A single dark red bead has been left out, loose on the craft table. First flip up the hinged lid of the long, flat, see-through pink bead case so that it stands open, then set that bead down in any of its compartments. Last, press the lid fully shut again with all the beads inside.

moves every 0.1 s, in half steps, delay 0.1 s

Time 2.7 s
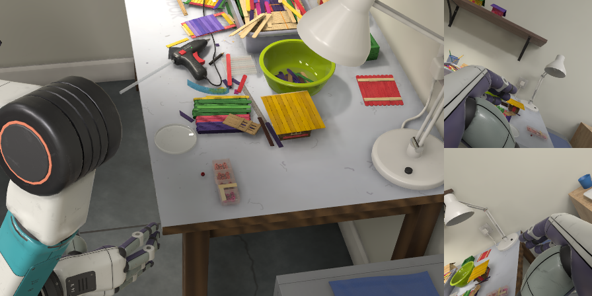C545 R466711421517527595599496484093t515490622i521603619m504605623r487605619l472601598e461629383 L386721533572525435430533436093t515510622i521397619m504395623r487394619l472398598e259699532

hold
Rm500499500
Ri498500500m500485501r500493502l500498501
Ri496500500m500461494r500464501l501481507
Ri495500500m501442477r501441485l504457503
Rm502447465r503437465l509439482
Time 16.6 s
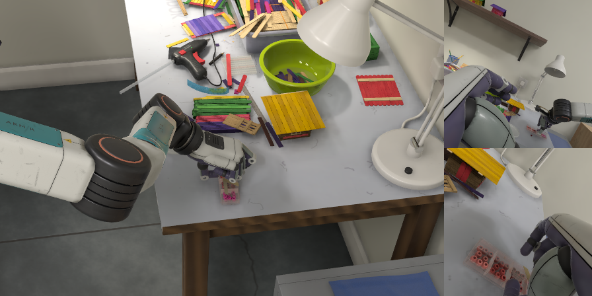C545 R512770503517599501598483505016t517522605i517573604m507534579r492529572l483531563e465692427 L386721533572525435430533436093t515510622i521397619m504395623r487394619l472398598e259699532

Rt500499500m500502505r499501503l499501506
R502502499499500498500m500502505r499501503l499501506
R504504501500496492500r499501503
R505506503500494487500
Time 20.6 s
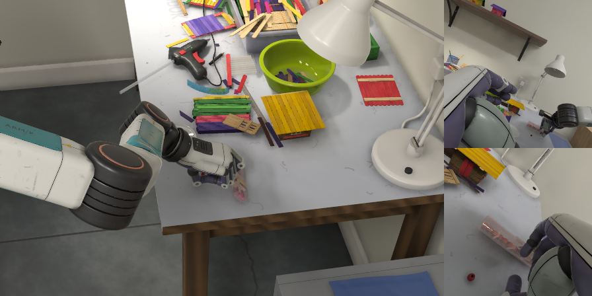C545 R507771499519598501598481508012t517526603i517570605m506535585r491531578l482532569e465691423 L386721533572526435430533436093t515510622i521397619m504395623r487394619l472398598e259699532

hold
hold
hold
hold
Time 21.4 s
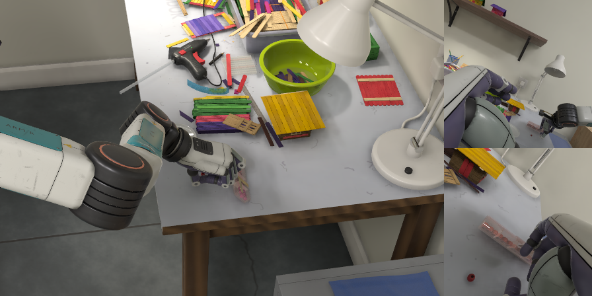C545 R507770499519598501598481508014t517524604i517571605m506536587r491532578l482532570e465691423 L386721533572525435430533436093t515510622i521397619m504395623r487394619l472398598e259699532

R493502498499500504500
R491504498500500506500
R492504500500500506500
R489506499500500508500
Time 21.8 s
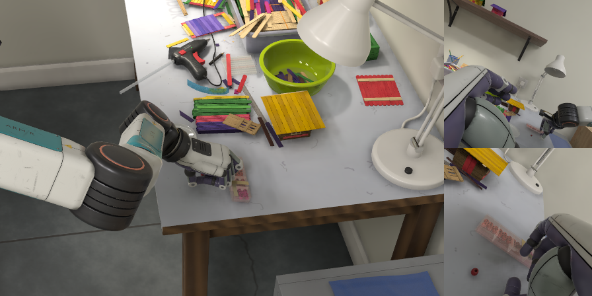C545 R505771499515599501598485508014t517524604i517571605m506536587r491532578l482532570e465691422 L386721533572525435430533436093t515510622i521397619m504395623r487394619l472398598e259699532

R489506499500500508500
R489508499498500509500 L500500500
R488508501498500509500
R490508501498500509500
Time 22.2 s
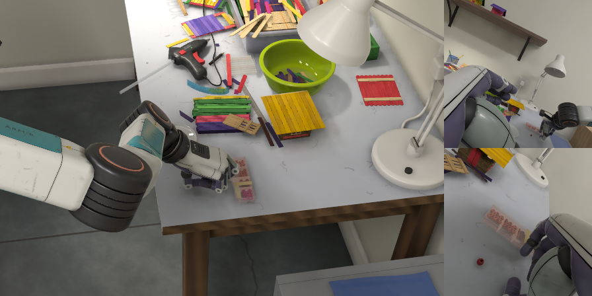C545 R503773499509600501599491508014t517524604i517571605m506536587r491532578l482532570e465691422 L386721533572525435430533436093t515510622i521397619m504395623r487394619l472398598e259699532

R492510500500500508500
R493510498500500508500
R493510498498500509500
R495508497498500507500
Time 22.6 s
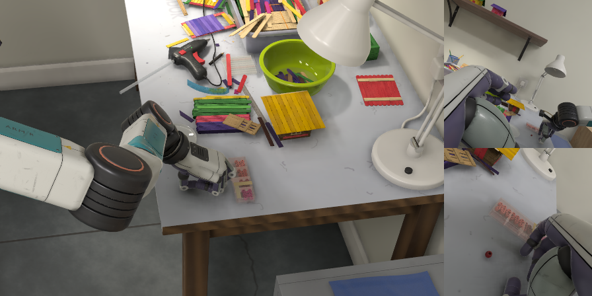C545 R501775499503600500600497508014t517524604i517571605m506536587r491532578l482532570e465691423 L386721533572525435430533436093t515510622i521397619m504395623r487394619l472398598e259699532

R491504498501500504500
R491500497t500498501i500502500
R493492498500500494500t499495502i499505500
R496482499500500487500t499493503i499507500
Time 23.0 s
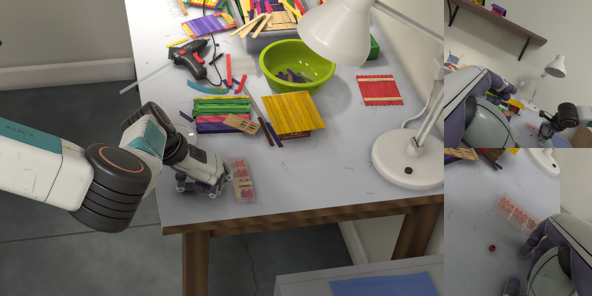C545 R499776498501600500600499508016t517523604i517572605m506536587r491532578l482532570e465692422 L386721533572525435430533436093t515510622i521397619m504395623r487394619l472398598e259699532

R505472503501500483500i499506500
R514468504502500479500
R523468508501500477500 L500498500
R530470510501500477500
